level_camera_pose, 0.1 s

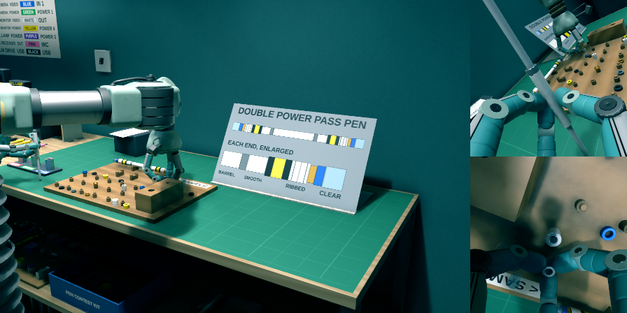R -188 420 1145, 0 100 0, -79 0 62, 7, tips 0 -12 131, 10 6 131, -10 6 131. L -569 336 1222, 100 1 2, 2 -1 -100, 5, tips 0 15 147, 6 -6 143, -5 -6 143. Base. Camera 446, 0 29 96, 100 0 0
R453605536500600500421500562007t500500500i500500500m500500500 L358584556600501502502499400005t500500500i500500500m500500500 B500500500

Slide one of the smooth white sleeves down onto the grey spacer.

R450595537500600500421500562000t500506497i493495495m507496495 L358585556600502502502499400001t500480489i484511489m513514489
